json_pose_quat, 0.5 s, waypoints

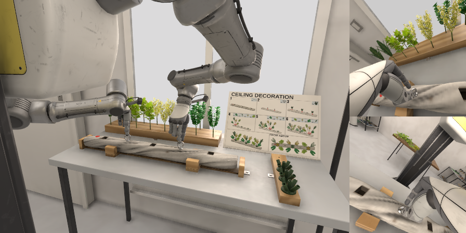R 555 -161 67, 0 1 -100, -98 20 0, 1, tips 16 38 134, 17 64 135, 7 47 80, -11 43 71. L 580 98 69, 0 -2 -100, -92 -38 1, 2, tips 16 -37 135, 17 -63 136, 7 -47 80, -11 -44 71. Base. Camera -234 -334 397, 93 24 -27, 24 -97 0
{"right": {"position": [0.555, -0.161, 0.067], "rotation": [0.005, -0.632, 0.775, 0.002], "gripper": 0.001, "thumb": [0.016, 0.038, 0.134], "index": [0.017, 0.064, 0.135], "middle": [0.007, 0.047, 0.080], "ring": [-0.011, 0.043, 0.071]}, "left": {"position": [0.580, 0.098, 0.069], "rotation": [0.007, 0.831, -0.556, 0.004], "gripper": 0.002, "thumb": [0.016, -0.037, 0.135], "index": [0.017, -0.063, 0.136], "middle": [0.007, -0.047, 0.080], "ring": [-0.011, -0.044, 0.071]}, "base": [0.000, 0.000, 0.000]}

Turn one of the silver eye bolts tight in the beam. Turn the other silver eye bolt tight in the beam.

{"right": {"position": [0.554, -0.162, 0.047], "rotation": [0.001, -0.659, 0.752, 0.000], "thumb": [0.017, 0.038, 0.134], "index": [0.016, 0.064, 0.135]}, "left": {"position": [0.579, 0.098, 0.048], "rotation": [-0.001, 0.850, -0.527, 0.000], "ring": [-0.011, -0.044, 0.072]}}
